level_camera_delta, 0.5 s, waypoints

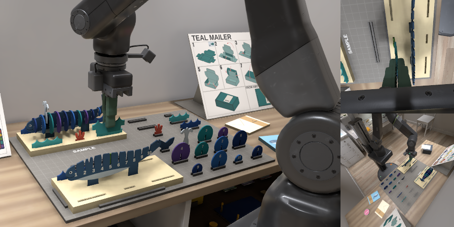R -106 337 827, 0 100 1, 57 0 -82, 2. Base. Camera 487, 3 35 94, 100 -9 0

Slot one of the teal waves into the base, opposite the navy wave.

R488550394499500500498 B500500500
